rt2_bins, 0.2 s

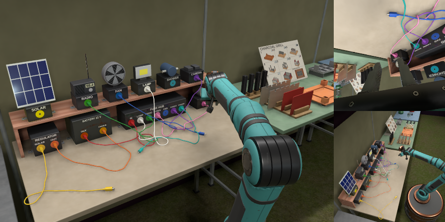R 556 -125 211, 66 -25 -71, 36 93 0, 34. Base. Camera -638 446 819, 86 -25 -45, -28 -96 -1

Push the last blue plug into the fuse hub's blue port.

0 129 131 124 128 128 98 175 128 128 128
